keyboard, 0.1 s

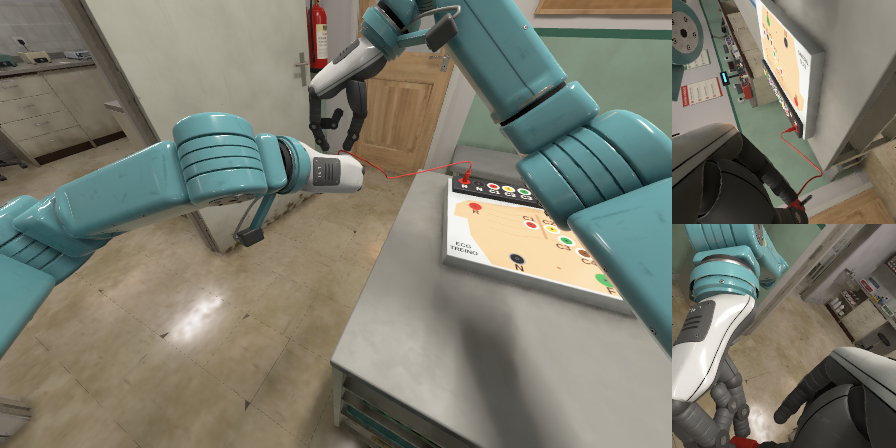R 0 156 364, 0 100 2, -100 0 0, 10, tips 15 29 124, 15 65 125, 6 44 74. L 1 211 349, 0 50 87, -100 -1 0, 0, tips 15 -36 125, 16 -58 125, 7 -45 63. Base. Head 0 43. Camera 388, 0 68 73, 100 0 0

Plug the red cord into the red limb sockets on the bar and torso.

R> d1 f7 x1
